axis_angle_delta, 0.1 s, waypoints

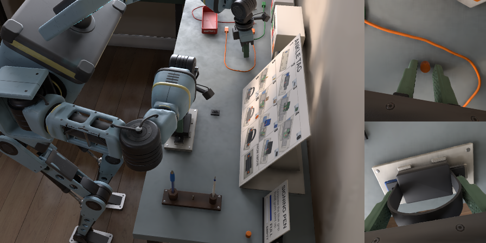R 432 -30 63, -1 0 -100, 7 -100 0, 94. L 600 399 18, 13 4 -99, 27 -96 0, 25. Base. Camera 616 -924 1054, -13 66 -74, 98 20 0

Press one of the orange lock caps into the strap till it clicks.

right position: 0.0 0.0 -0.4; gripper: 9.0
left position: 0.0 0.0 -0.2; rotation: 0.05 -0.81 -0.59 0.2
base: 0.0 0.0 0.0
